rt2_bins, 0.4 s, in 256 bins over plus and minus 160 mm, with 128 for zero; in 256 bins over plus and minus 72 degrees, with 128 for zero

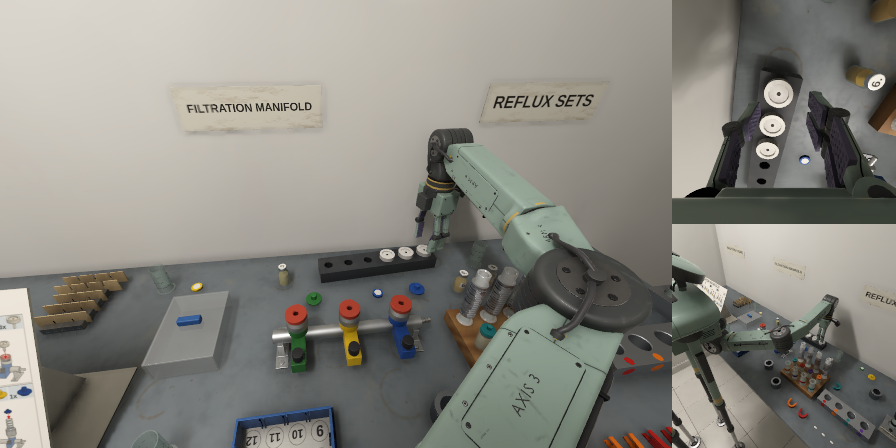R 772 -293 942, -1 0 -100, -95 -30 1, 56. Base. Camera 245 -7 1353, 83 -7 -55, -8 -100 0

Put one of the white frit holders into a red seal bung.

0 132 126 127 128 128 128 137 128 128 128
